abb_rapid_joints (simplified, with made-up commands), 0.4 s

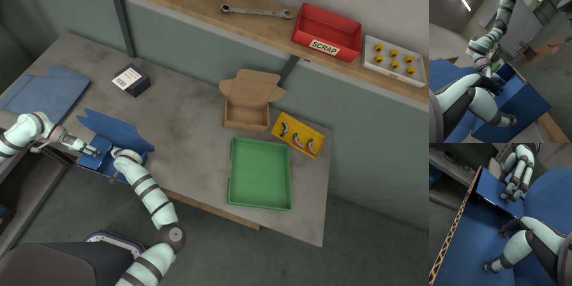R joints 65 34 -60 84 84 -61 14, 539 -11 864, 1 0 -100, 50 87 1, 62, tips 10 2 105, 18 77 105, 4 77 105. L joints 44 34 -23 84 119 -87 -33, 512 93 911, 2 -36 -93, -4 93 -36, 55, tips 12 -6 104, 18 -73 105, 3 -73 105. Torso joints 250. Base. Camera 336 -354 1757, 43 0 -90, 30 -94 15
T_ROB_R: MoveAbsJ [64.8,33.9,-59.6,83.9,83.8,-61.2,13.7], v10, fine, tool0;
T_ROB_R: g_MoveTo 62.3;
T_ROB_R: Set_thumb [9.8,1.9,104.6];
T_ROB_R: Set_index [17.8,76.6,105.3];
T_ROB_R: Set_middle [3.7,76.9,105.1];
T_ROB_L: MoveAbsJ [44.3,33.6,-23.0,84.1,119.1,-87.0,-33.4], v10, fine, tool0;
T_ROB_L: g_MoveTo 54.9;
T_ROB_L: Set_thumb [12.2,-5.7,104.1];
T_ROB_L: Set_index [17.7,-73.2,105.4];
T_ROB_L: Set_middle [3.2,-73.1,104.9];
Set_torso [250.0];
Set_base [0.0,0.0,0.0];

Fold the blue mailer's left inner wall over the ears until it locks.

T_ROB_R: MoveAbsJ [64.0,33.4,-59.9,82.7,84.0,-60.6,11.9], v20, fine, tool0;
T_ROB_R: g_MoveTo 63.3;
T_ROB_R: Set_thumb [10.8,1.9,104.6];
T_ROB_R: Set_index [17.7,77.0,105.2];
T_ROB_R: Set_middle [4.8,79.6,107.1];
T_ROB_L: MoveAbsJ [46.9,34.4,-26.2,84.4,116.0,-88.0,-29.3], v40, fine, tool0;
T_ROB_L: g_MoveTo 55.0;
T_ROB_L: Set_index [17.7,-73.5,105.4];
T_ROB_L: Set_middle [3.2,-72.8,105.2];
